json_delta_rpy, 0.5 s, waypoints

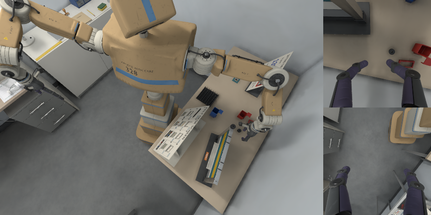R 316 -487 448, 0 0 -100, 0 100 0, 126, tips 0 -74 146, 0 74 147. L 133 659 141, 0 -1 -100, -100 8 0, 43, tips 0 30 146, 0 -30 147. Base. Camera 516 261 1149, -38 -17 -91, -29 96 -5

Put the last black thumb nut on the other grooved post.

{"left": {"position": {"x": -65.0, "y": 17.7, "z": -75.9}, "rotation": {"roll": 0.8, "pitch": -0.1, "yaw": 30.7}, "grip": 0.35, "thumb": {"thumb_x": 0.0, "thumb_y": 0.2, "thumb_z": 0.0}, "index": {"index_x": 0.0, "index_y": -0.4, "index_z": 0.5}}}
